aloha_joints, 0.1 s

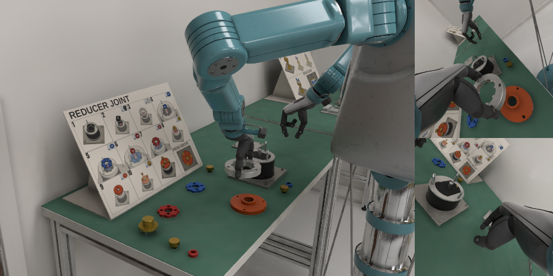R joints 81 33 -125 111 17 -48 92, 408 -101 105, 0 0 -100, 90 43 0, 10, tips 16 29 124, 15 65 126, 7 43 74. L joints 78 67 -122 116 65 -17 -6, 328 233 109, 0 0 -100, -47 88 0, 93, tips 15 -2 124, 21 -110 122, 4 -110 124. Torso joints 469. Base. Camera -364 1022 589, 68 -64 -36, -68 -73 3
[1.354, 1.168, -2.126, 2.023, 1.138, -0.292, -0.098, 0.97, 0.015, -0.002, 0.124, 0.021, -0.110, 0.122, 0.004, -0.110, 0.124, 1.410, 0.578, -2.174, 1.932, 0.302, -0.844, 1.604, 0.11, 0.016, 0.029, 0.124, 0.015, 0.065, 0.126, 0.007, 0.043, 0.074, 0.469, 0.000, 0.000, 0.000]

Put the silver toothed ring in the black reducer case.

[1.438, 1.008, -2.122, 1.986, 1.311, -0.339, -0.207, 0.81, 0.018, -0.035, 0.121, 0.019, -0.092, 0.127, 0.005, -0.096, 0.126, 1.410, 0.579, -2.174, 1.933, 0.300, -0.844, 1.605, 0.11, 0.016, 0.028, 0.124, 0.015, 0.065, 0.125, 0.007, 0.043, 0.074, 0.469, 0.000, 0.000, 0.000]
